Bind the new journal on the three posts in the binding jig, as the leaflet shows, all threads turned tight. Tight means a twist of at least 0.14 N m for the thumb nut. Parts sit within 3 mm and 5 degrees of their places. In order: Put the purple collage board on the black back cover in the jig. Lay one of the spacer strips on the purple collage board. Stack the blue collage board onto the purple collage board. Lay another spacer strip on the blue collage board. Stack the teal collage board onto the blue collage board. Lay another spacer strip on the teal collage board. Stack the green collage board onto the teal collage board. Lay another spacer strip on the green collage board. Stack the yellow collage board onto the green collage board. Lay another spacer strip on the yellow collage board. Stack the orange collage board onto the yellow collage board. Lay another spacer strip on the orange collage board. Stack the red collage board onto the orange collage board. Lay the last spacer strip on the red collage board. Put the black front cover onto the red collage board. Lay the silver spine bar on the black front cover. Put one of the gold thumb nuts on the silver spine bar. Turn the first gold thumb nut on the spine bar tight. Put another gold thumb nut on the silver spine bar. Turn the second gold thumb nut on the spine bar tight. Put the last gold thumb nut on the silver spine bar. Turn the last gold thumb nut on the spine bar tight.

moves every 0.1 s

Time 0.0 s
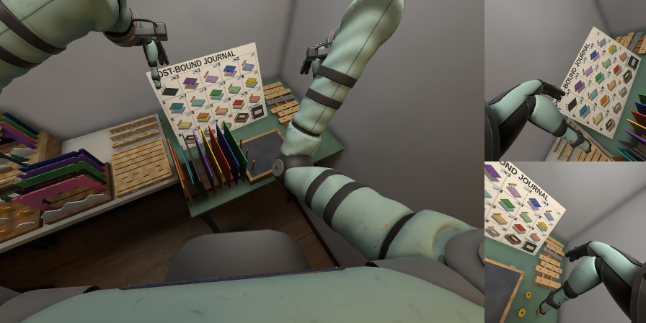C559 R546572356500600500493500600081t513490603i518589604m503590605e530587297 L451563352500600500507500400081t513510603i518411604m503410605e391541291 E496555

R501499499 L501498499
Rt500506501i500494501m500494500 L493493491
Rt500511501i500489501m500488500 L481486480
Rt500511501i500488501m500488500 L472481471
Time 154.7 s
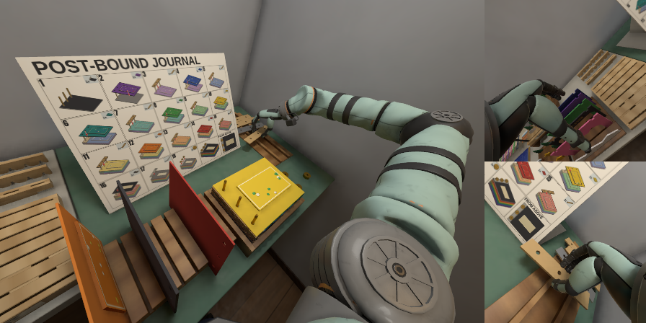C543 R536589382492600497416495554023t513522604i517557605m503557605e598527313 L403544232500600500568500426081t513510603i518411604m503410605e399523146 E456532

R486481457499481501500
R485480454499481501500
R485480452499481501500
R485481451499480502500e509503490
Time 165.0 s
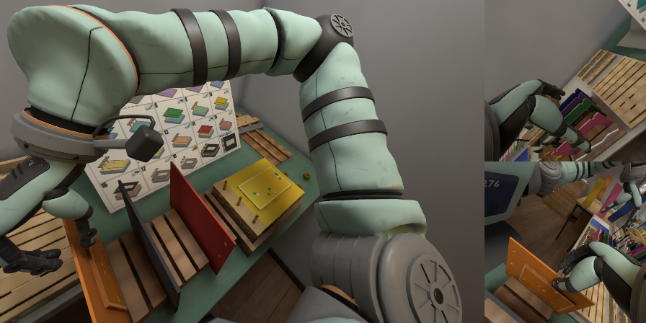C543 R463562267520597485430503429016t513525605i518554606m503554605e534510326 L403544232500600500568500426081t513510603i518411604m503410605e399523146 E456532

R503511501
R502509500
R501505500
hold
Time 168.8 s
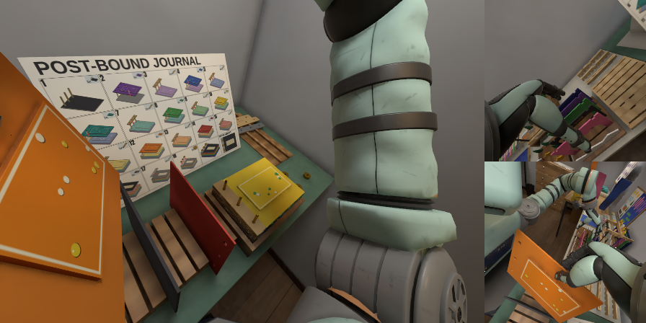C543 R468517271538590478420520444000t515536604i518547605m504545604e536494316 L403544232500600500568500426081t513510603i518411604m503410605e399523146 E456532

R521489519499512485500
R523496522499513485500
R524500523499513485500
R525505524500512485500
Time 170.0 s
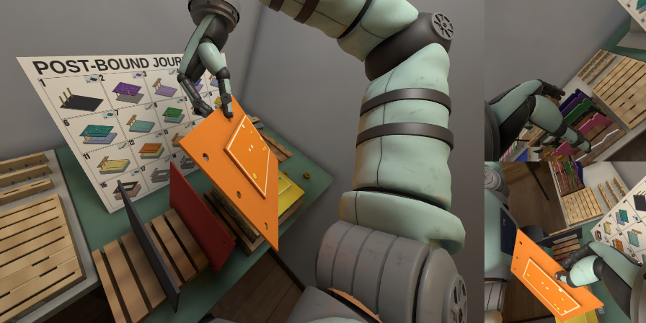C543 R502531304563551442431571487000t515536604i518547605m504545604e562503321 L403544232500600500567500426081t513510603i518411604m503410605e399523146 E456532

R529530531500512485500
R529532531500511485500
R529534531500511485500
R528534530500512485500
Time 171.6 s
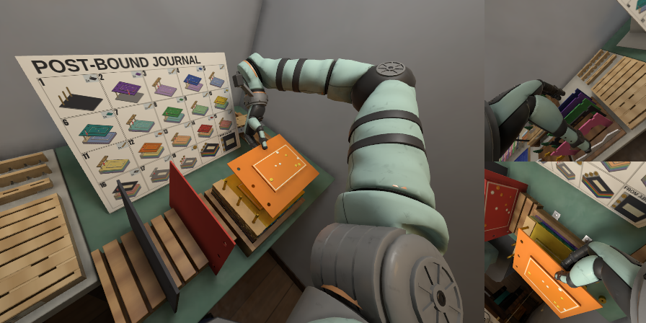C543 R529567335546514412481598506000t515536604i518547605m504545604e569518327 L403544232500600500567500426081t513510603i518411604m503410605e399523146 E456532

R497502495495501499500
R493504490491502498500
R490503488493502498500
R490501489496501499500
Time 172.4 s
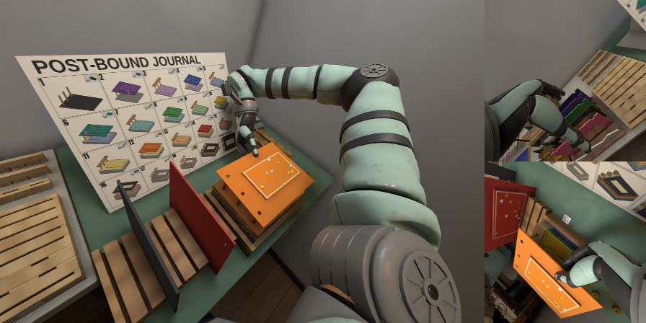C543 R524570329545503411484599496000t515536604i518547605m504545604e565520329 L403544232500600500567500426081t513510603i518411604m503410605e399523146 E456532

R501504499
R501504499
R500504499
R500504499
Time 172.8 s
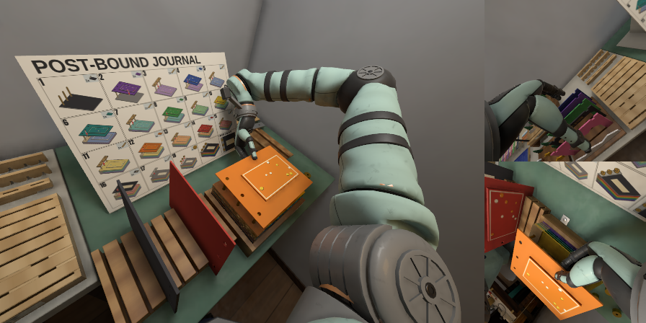C543 R524572329545503411484599496000t515536604i518547605m504545604e565521329 L403544232500600500567500426081t513510603i518411604m503410605e399523146 E456532

R501504499
R501505499499500499500
R501506499498500498500
R500506499497500497500
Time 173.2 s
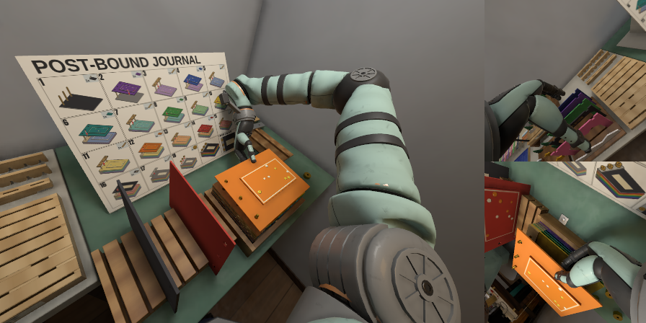C543 R524575329545500410486599493000t515536604i518547605m504545604e564522330 L403544232500600500567500426081t513510603i518411604m503410605e399523146 E456532

R500503499
hold
hold
Rt502522489
R501498500t501514494i499492497m500496498
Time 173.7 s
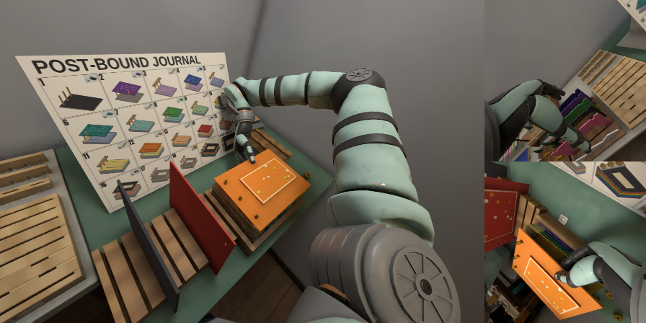C543 R524576329545499411487599492000t515536604i518547605m504544604e562523331 L403544232500600500567500426081t513510603i518411604m503410605e399523146 E456532

R501498502501501502500t500502499i500499499m500499499
R501498505503501504500t500499500i500501500m500501500
R501499509504501506500t500499500i500501500m500501500
R501500512505501507500t500498500i500502500m500502500
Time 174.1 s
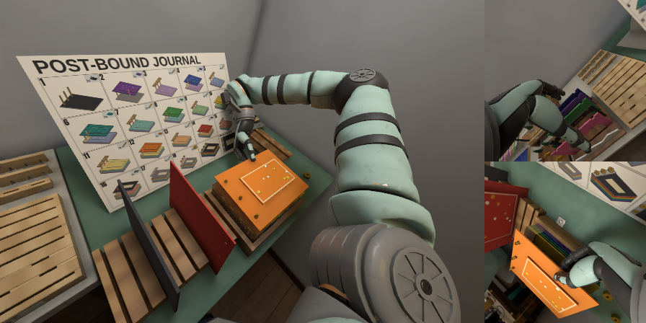C543 R524576332543505410482598496001t515534604i518548605m504547605e564523331 L403544232500600500567500426081t513510603i518411604m503410605e399523146 E456532

R501501513505501507500t500498500i500503500m500502500
R501500512506501508500t499494500i500505500m500505500
R499497512507500510500t498494500i500503500m499505500
R499494510506500509500t498495500
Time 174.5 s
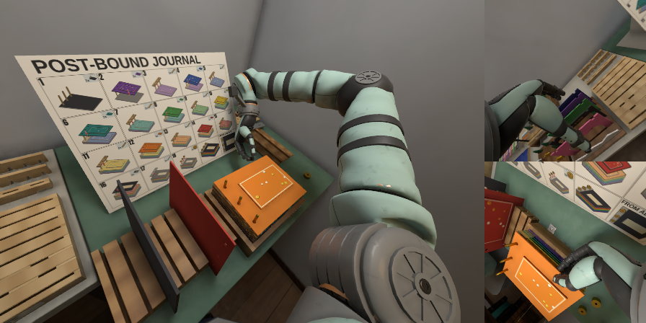C543 R524577338541518411469595505010t515529604i518552605m504551605e566523330 L403544232500600500567500426081t513510603i518411604m503410605e399523145 E456532

hold
R500498500501500501500t499498500
R500499499501500500500
hold
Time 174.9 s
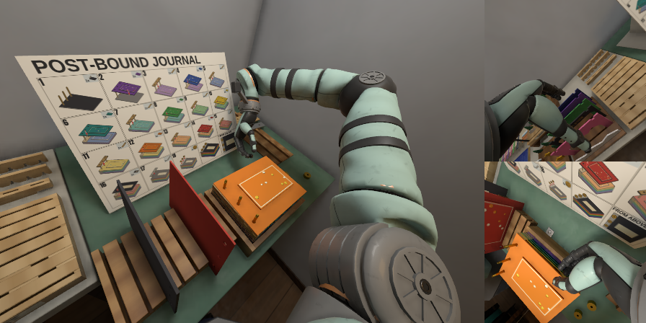C543 R523576339540523411466594508013t513526604i518553605m503553605e567523329 L403544232500600500567500426081t513510603i518411604m503410605e399523146 E456532

hold
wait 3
R500498498
hold
hold
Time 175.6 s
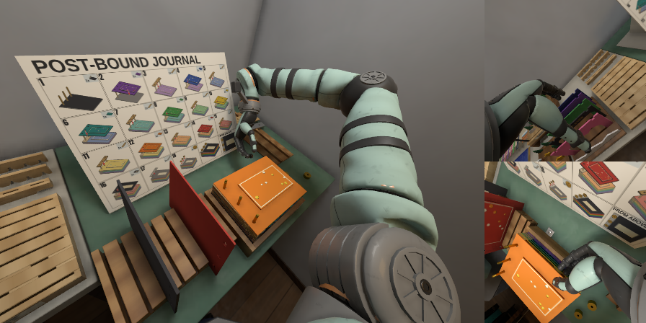C543 R523576339540523411466594508014t513526604i518553605m503553605e568523329 L403544232500600500567500426081t513510603i518411604m503410605e399523146 E456532

R503496506506500503500t500497500i500503500m500503500
R507494514512500507500t500493500i500507500m500507500
R510492523515500508500
R510492531516501508500t500496500
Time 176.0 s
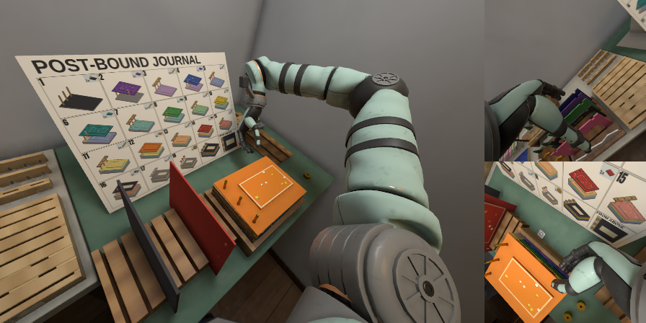C543 R526575345537539416459588522024t513521604i518558605m503558605e572522328 L403544232500600500567500426081t513510603i518411604m503410605e399523146 E456532

R510494536517501509500
R509496539517500509500
R507497542517500509500
R505499543517500509500
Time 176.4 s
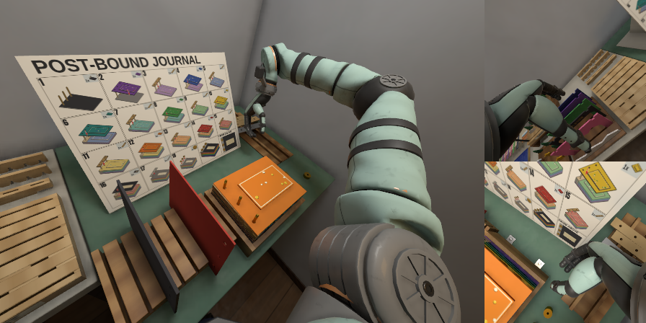C543 R529574363529563428448574543027t513520604i518559605m503559605e573522327 L403544232500600500567500426081t513510603i518411604m503410605e399523146 E456532

R503501542517500508500
R500502542518500508500
R498503542518500509500e488504506
R496505541517501509500
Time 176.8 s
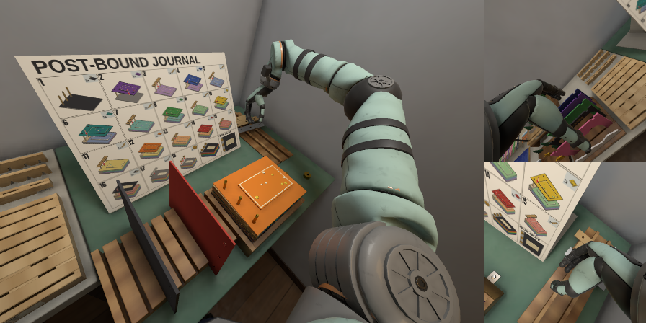C543 R529576383520582446440553559027t513520604i518560605m503560605e570524329 L403544232500600500567500426081t513510603i518411604m503410605e399523145 E456532

R494507540518501509500
R492509539518501509500
R489510536518500509500
R488510533518500509500
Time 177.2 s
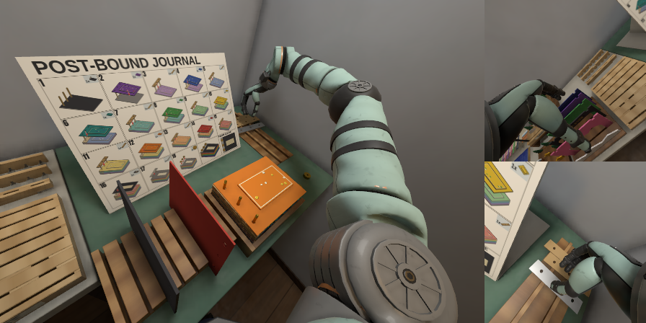C543 R525581401508595469435529570027t513520604i518560605m503560605e565529332 L403544232500600500567500426081t513510603i518411604m503410605e399523145 E456532

R488510529518501509500
R488511524517501509500
R491508515515500508500
R495505507511500506500
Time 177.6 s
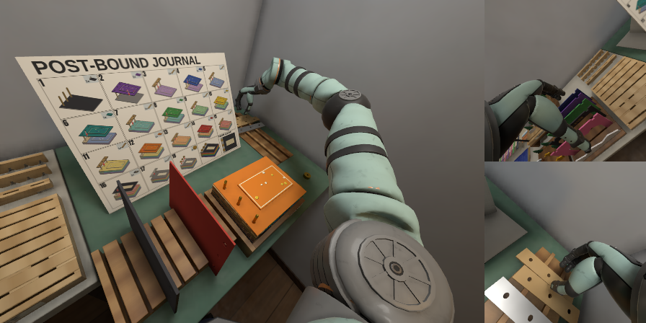C543 R520586413496600492433503574027t513520604i518560605m503560605e566534333 L403544232500600500567500426081t513510603i518411604m503410605e399523145 E456532

R498501502506501504500
R499499499
R499499498
hold
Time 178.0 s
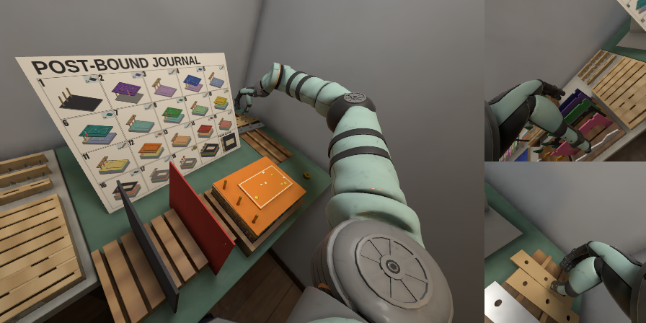C543 R519587414492600497434497575027t513520604i518560605m503560605e568534332 L403544232500600500567500426081t513510603i518411604m503410605e399523145 E456532

R500499499
R500504500500500499500
R500511500499499499500
R499514500499499499500
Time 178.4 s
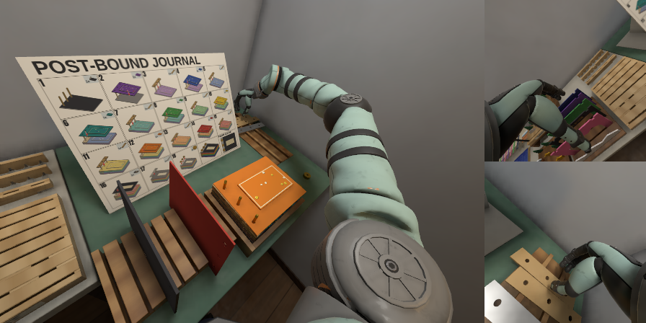C543 R519589414493600496433498574027t513520604i518560605m503560605e566536333 L403544232500600500567500426081t513510603i518411604m503410605e399523146 E456532

R499513501499500498500 L500499499
R500509500
R500506499
R500504498
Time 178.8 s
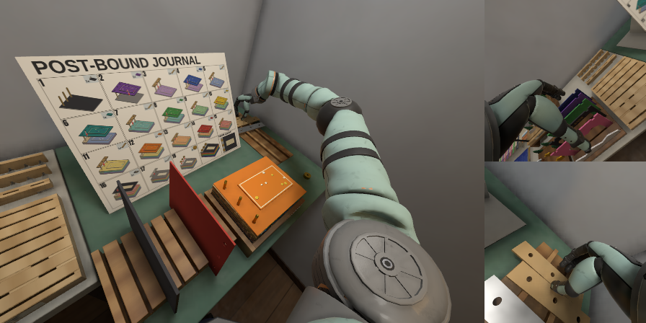C543 R518595415495600495433500574027t513520604i518560605m503560605e564538334 L403544232500600500567500426081t513510603i518411604m503410605e399523145 E456532

R500503498
R498503501
R496503504
R495504505
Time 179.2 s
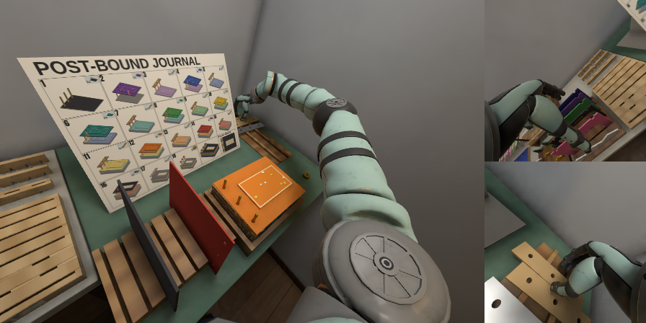C543 R517595416495600495433500574030t512517604i518560605m503560605e562539335 L403544232500600500568500426081t513510603i518411604m503410605e399523146 E456532

R495503505
R496501504t501505500
R498498502t501507500
R501491498502500502500t501506500
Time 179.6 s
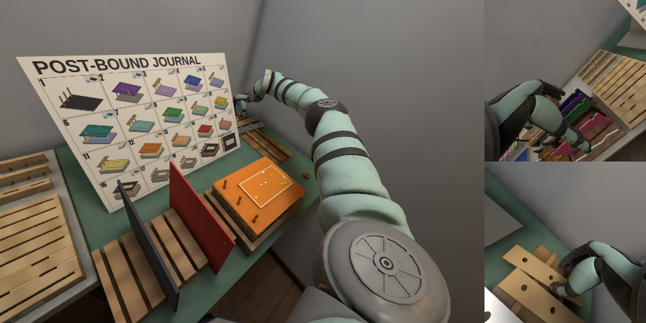C543 R516595417495600495433501574029t513518605i518560605m503560605e559540335 L403544232500600500567500426081t513510603i518411604m503410605e399523146 E456532

R504485494503501503500
R503487494t500501500
R501493496501500501500t499499500
Rt499498500
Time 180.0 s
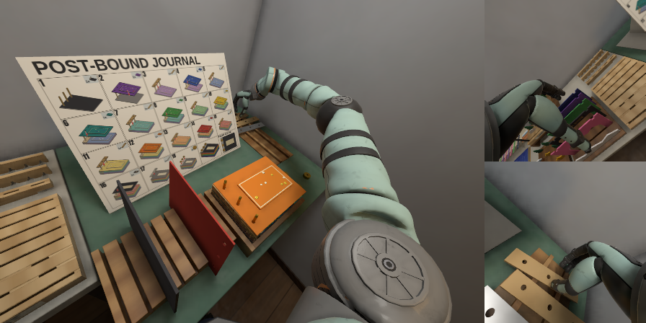C543 R517591416493600498434497575026t513521605i518560605m503560605e564537334 L403544232500600500568500426081t513510603i518411604m503410605e399523146 E456532

hold
Rt500499500
hold
R501497498
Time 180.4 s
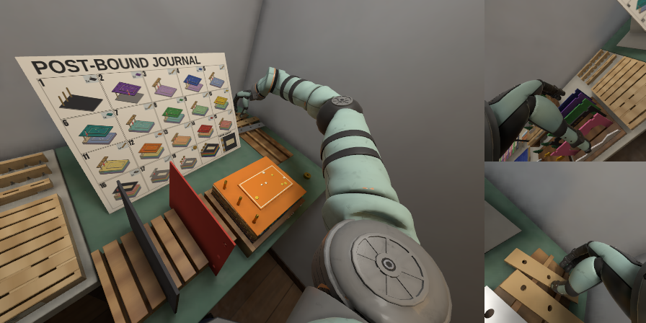C543 R517591416493600498434497575027t513520605i518560605m503560605e564537334 L403544232500600500567500426081t513510603i518411604m503410605e399523145 E456532

hold
hold
hold
R500501499500495500500
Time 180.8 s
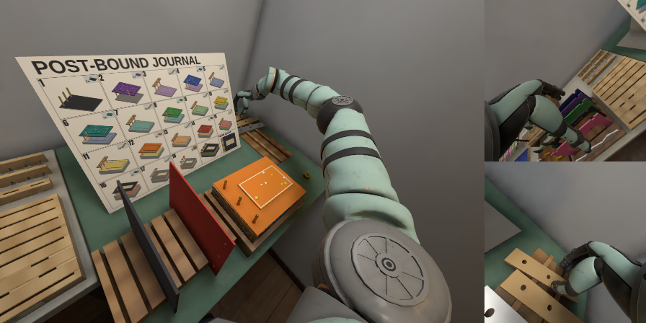C543 R517591416493600498433497574027t513520605i518560605m503560605e564537334 L403544232500600500567500426081t513510603i518411604m503410605e399523145 E456532

R500503499499491499500
R500505499498490498500
R501505499499490498500
R500505498
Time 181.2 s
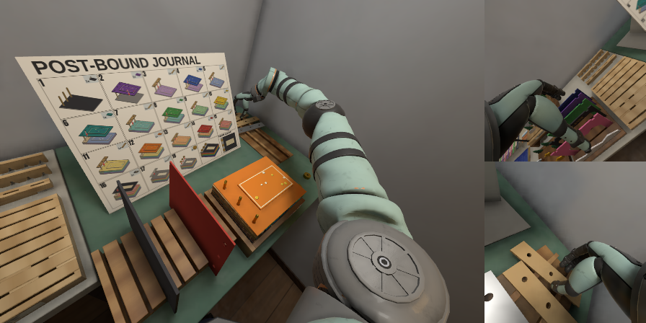C543 R517594416495600495423500563027t513520605i518560605m503560605e558542335 L403544232500600500567500426081t513510603i518411604m503410605e399523145 E456532

R501505498
R501504498500500500500
R500502498
R499501499
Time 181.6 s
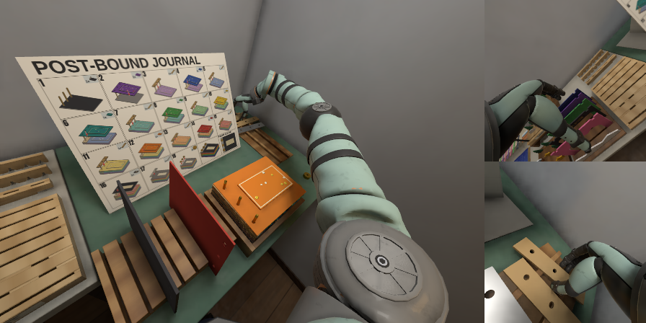C543 R517596417495600495423500563028t513519605i518560605m503560605e557544336 L403544232500600500567500426081t513510603i518411604m503410605e399523145 E456532

R498499500
R498498500
R497498499
R499496499500500500500
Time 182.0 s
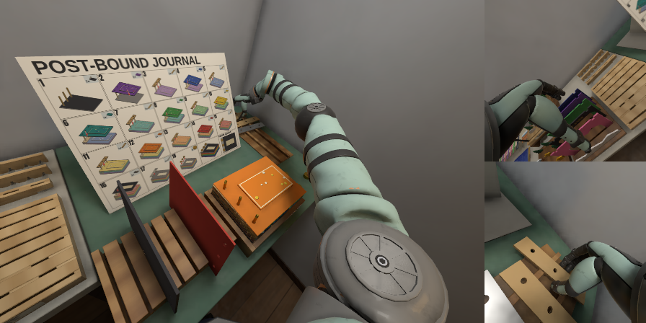C543 R516596417495600495422500563028t513519605i518560605m503560605e555545336 L403544232500600500567500426081t513510603i518411604m503410605e399523145 E456532

R500494498
R501491497501500501500
R501489497
R502488496501500502500
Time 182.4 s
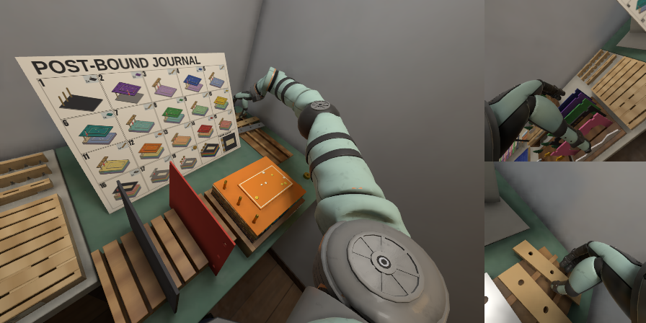C543 R516593417494600495422498563028t513519605i518560605m503560605e556543336 L403544232500600500567500426081t513510603i518411604m503410605e399523145 E456532

R501489496502500502500
R501493497
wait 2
R500498498
hold
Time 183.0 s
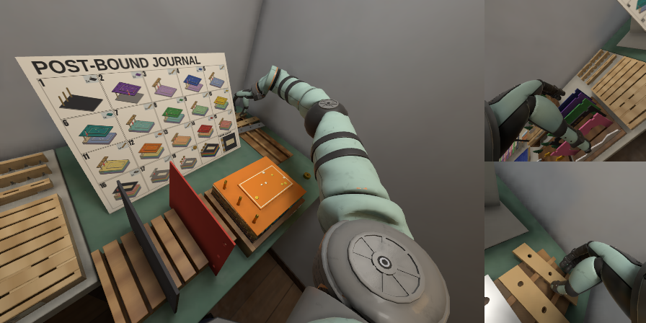C543 R516591417493600497423496563028t513519605i518560605m503560605e559541335 L403544232500600500567500426081t513510603i518411604m503410605e399523145 E456532

R501501498
R500508499501500501500
R499512499
R500510499
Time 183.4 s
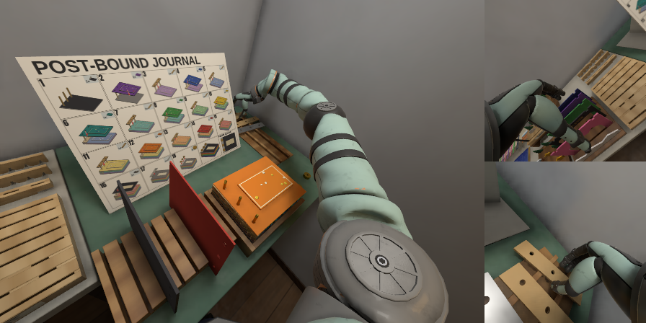C543 R516595417492600498423495563028t513519605i518560605m503560605e559543335 L403544232500600500567500426081t513510603i518411604m503410605e399523145 E456532

R500506498
hold
R500499498
hold
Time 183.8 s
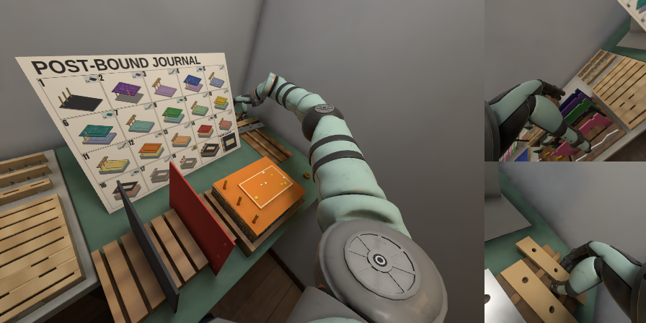C543 R516597417492600498423495563028t513519605i518560605m503560605e559544335 L403544232500600500567500426081t513510603i518411604m503410605e399523145 E456532

hold
Rt500506500i500496500m500496500
hold
Rt500501500i500498500m500496500
Rt501507498i500497499m500499499
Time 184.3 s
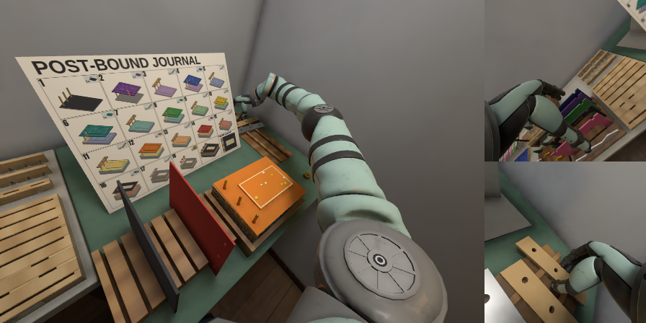C543 R516597417492600498423495563025t513520605i518558605m503558605e558544335 L403544232500600500567500426081t513510603i518411604m503410605e399523145 E456532

Rt501515496i500493498m500497499
Rt502521493i500489497m500495498
hold
Ri499488497m500493498
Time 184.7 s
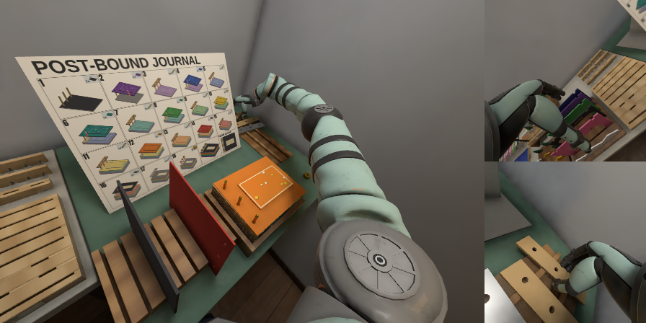C543 R516597417492600498423495563023t513523604i518558605m503558605e558544335 L403544232500600500567500426081t513510603i518411604m503410605e399523145 E456532

hold
Rt501518495
hold
Rt502518495i500489497
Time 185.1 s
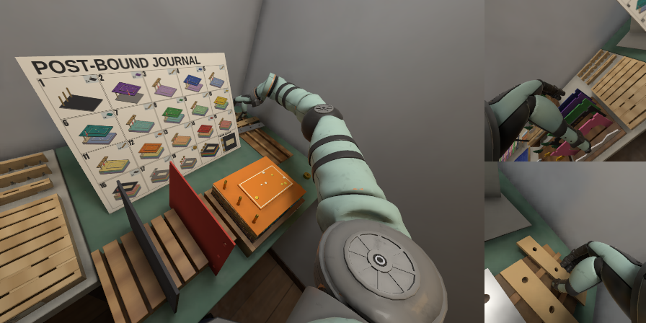C543 R516597417492600498423495563023t513523604i517558605m503558605e558544335 L403544232500600500567500426081t513510603i518411604m503410605e399523145 E456532

hold
hold
Rt502518494
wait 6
R501485497500499500500
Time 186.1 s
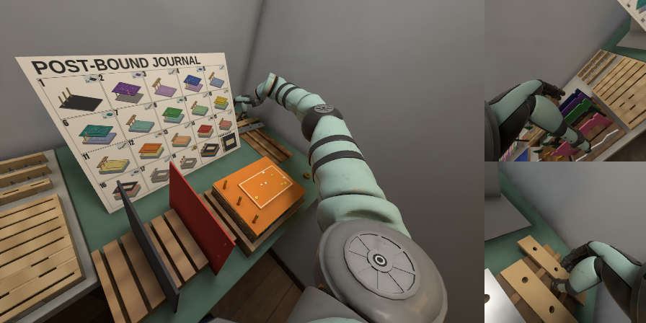C543 R516597417492600498423495563023t514523604i518558605m503558605e558544335 L403544232500600500567500426081t513510603i518411604m503410605e399523145 E456532

R503473496500497501500
R508467490501490501500
R514467484501484501500
R517471476500482501500
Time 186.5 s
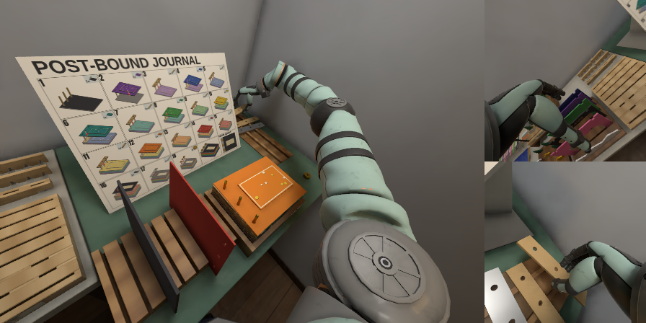C543 R519584414491600498415494552023t514523604i518558605m503558605e562539334 L403544232500600500567500426081t513510603i518411604m503410605e399523145 E456532

R518475469499482501500
R517479463499481501500
R515483458499481501500
R513485454499481501500
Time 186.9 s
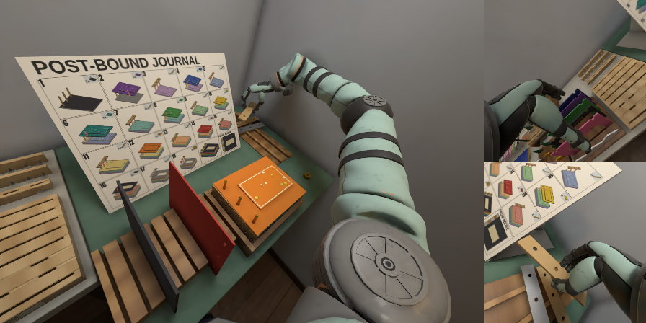C543 R526576399491600495404493527023t514523604i518558605m503558605e577532328 L403544232500600500567500426081t513510603i518411604m503410605e399523145 E456532

R510486450499481501500
R507488447499481501500
R504490445499482501500
R501491445498482501500
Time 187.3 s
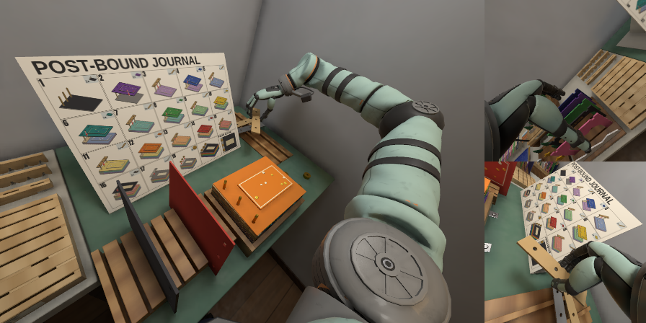C543 R529571377492599494400492500023t514523604i518558605m503558605e591527319 L403544232500600500567500426081t513510603i518411604m503410605e399523146 E456532

R498491445498483501500
R496492445498484501500
R494493445499485501500
R492494445499485501500e513500487
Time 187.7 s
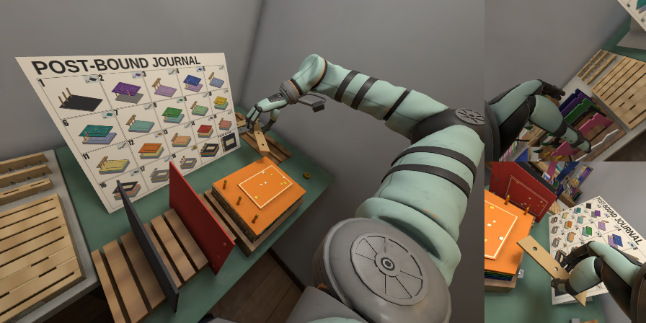C543 R527569353493599491403491476023t514523604i518558605m503558605e599524310 L403544232500600500568500426081t513510603i518411604m503410605e399523146 E456532

R491494445498485501500
R489494446498486501500
R488496446499486501500
R487496446499486501500
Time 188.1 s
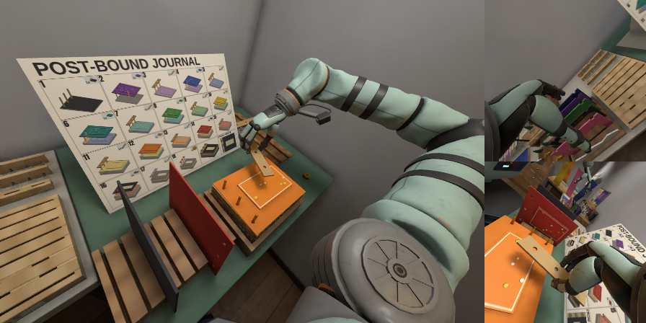C543 R522567330494599489411490456023t514523604i518558605m503558605e604525305 L403544232500600500568500426081t513510603i518411604m503410605e399523146 E456532

R485496447499486501500
R484497448499486501500
R484498451499486501500
R487499462499489501500
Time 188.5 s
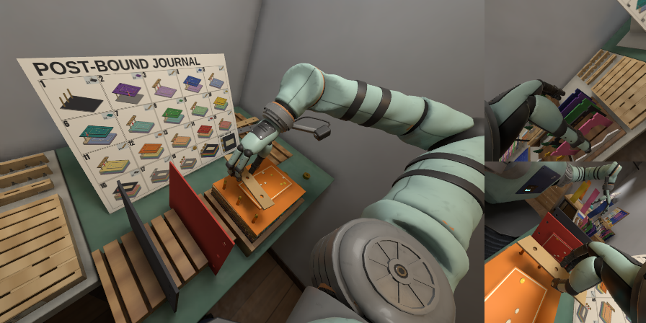C543 R516567308495599488422489439023t514523604i518558605m503558605e603524306 L403544232500600500568500426081t513510603i518411604m503410605e399523146 E456532

R491499474499493501500
R495499485499496501500
hold
hold
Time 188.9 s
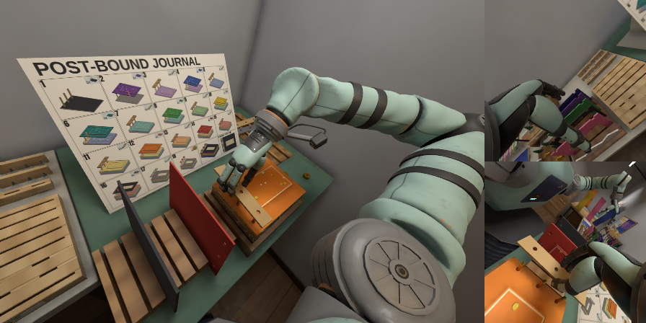C543 R513567301495599487426488433023t514523604i518558605m503558605e601524308 L403544232500600500568500426081t513510603i518411604m503410605e399523146 E456532

R501499499499500500500
hold
R501501501500499500500
R501503502500498501500
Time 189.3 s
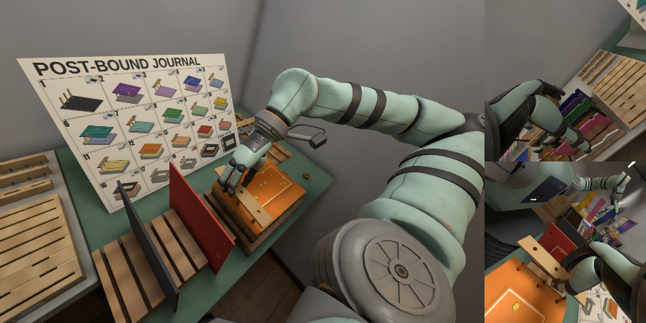C543 R513567302496599486427488433023t514523604i518558605m503558605e601524308 L403544232500600500568500426081t513510603i518411604m503410605e399523146 E456532

R502503502499498501500
R503503502499498500500
R502503502500498500500
R502503502500498500500
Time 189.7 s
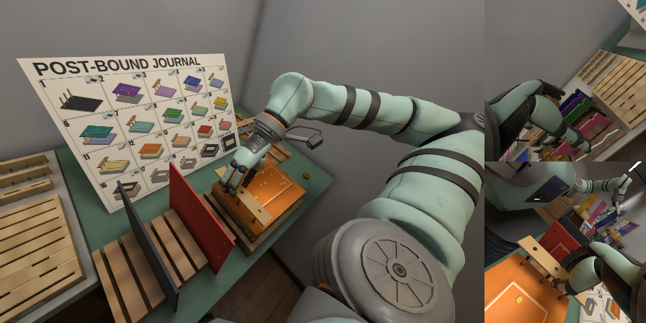C543 R514569303495599485429486431023t514523604i518558605m503558605e600524309 L403544232500600500568500426081t513510603i518411604m503410605e399523146 E456532

R502503501500498500500
R501504500
R501504500
R501503499
